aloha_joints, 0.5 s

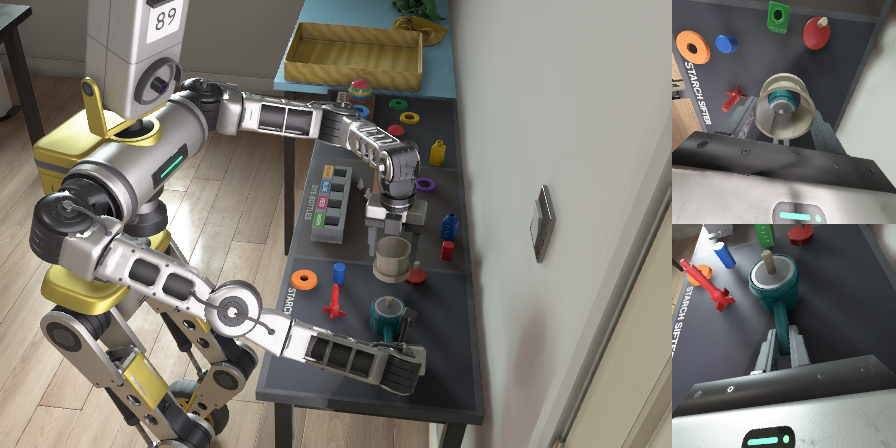R joints 67 -4 -44 11 -89 86 -105, 550 10 28, -24 75 -61, 95 31 0, 15. L joints 76 30 -66 86 -105 104 147, 507 147 152, 4 -1 -100, 99 10 4, 71. Torso joints 369. Base. Camera 706 -866 1022, -24 75 -62, 94 34 5
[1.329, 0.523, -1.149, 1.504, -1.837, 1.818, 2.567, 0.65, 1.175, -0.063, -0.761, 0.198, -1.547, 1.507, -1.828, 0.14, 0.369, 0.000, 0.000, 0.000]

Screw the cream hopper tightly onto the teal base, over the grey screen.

[1.348, 0.327, -1.171, 1.303, -1.874, 1.816, 2.793, 0.56, 1.175, -0.063, -0.761, 0.198, -1.548, 1.507, -1.827, 0.00, 0.369, 0.000, 0.000, 0.000]
